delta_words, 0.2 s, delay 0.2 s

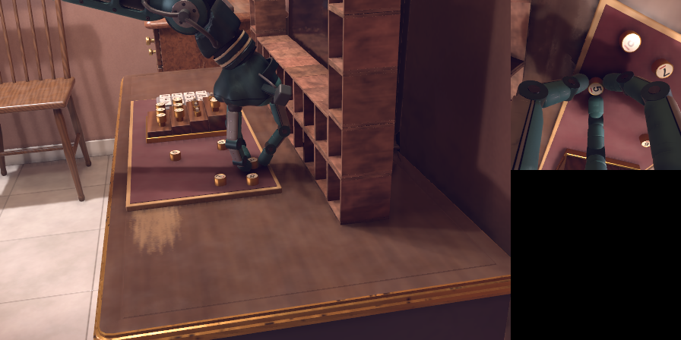R -23 358 850, 0 100 0, -100 0 -5, 20, tips 0 -18 152, 16 9 152, -16 9 152. Base. Camera 1143, -2 41 91, 100 5 0

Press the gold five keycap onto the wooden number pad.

R right 0 close 19t500501500i499499499m506496500 B500500500
